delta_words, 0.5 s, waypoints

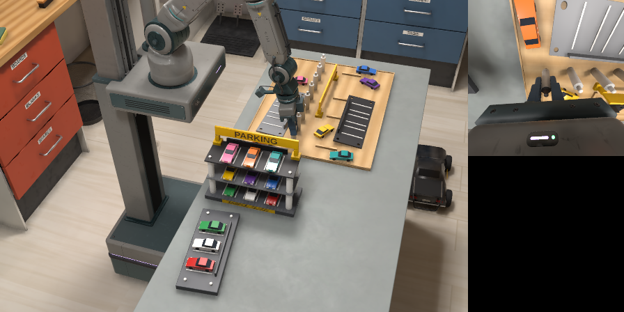R 145 1161 1389, 17 98 -4, 22 1 98, 17. Base. Camera 2041, -3 67 74, 100 4 0

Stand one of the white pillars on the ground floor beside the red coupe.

R left 43 up 151 near 73 cw 2 close 17
